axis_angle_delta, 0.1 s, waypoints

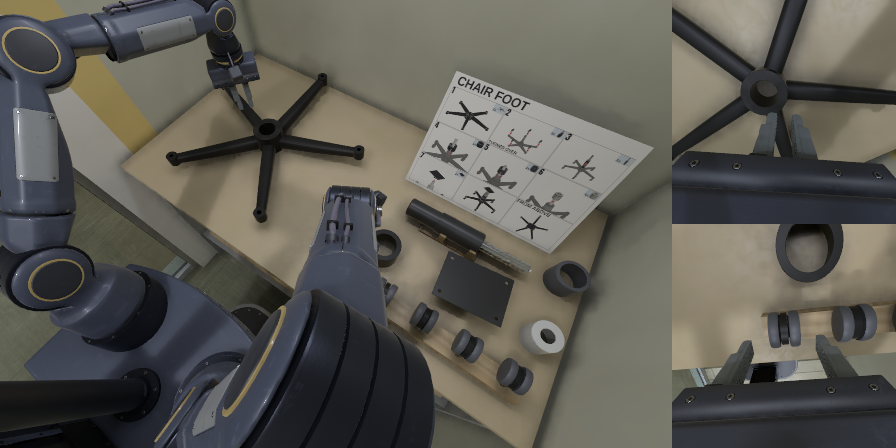R 411 -183 122, 0 0 -100, 0 -100 0, 74. L 610 281 172, -1 0 -100, -79 61 0, 17. Base. Camera 221 -301 743, 36 27 -89, 57 -82 -2

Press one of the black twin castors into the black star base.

right position: 0.0 0.0 0.0; rotation: 0.45 -0.88 0.19 0.1
left position: 2.7 -2.2 -6.2; rotation: 0.01 -0.02 -1.00 27.6
base: 0.0 0.1 0.0
